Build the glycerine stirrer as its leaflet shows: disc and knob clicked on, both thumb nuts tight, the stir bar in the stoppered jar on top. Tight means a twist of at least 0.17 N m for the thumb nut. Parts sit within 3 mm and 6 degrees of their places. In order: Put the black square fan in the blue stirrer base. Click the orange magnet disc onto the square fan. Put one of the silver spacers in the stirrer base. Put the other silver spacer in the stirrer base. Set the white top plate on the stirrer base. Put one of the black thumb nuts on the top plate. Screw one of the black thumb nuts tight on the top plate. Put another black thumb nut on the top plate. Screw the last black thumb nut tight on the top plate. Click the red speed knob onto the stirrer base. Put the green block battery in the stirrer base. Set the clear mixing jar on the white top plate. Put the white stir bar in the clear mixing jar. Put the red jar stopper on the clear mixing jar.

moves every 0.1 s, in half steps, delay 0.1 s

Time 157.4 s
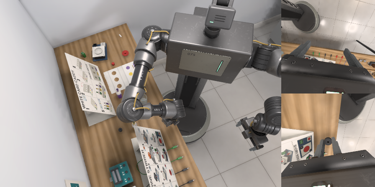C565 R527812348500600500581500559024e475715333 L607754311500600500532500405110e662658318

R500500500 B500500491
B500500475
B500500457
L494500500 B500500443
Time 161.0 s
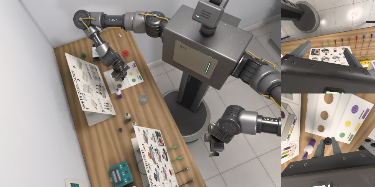C565 R448810430502600501556498583024e415713472 L566754305500600500498500400110e620658292

R436496597500472503500
R440496595498472501500
R438498596498472501500
R438498596498472501500
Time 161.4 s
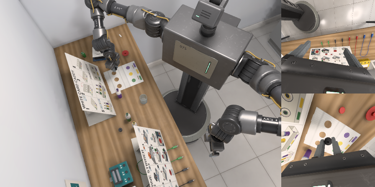C565 R436810447501600501541499591024e425712496 L566754305500600500498500400110e620658292

R438498593500474503500
R437498594501474502500
R440500595501472502500e559502556
R440506592500472500500e547502542
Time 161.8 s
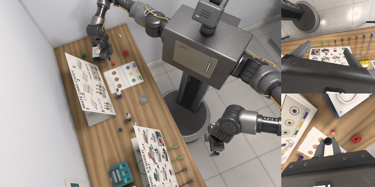C565 R424809467500600500523500597024e440712515 L566754305500600500498500400110e620658292

R444514587500474500500e535504529
R458526565501482502500
R472532540501488502500
R487524516
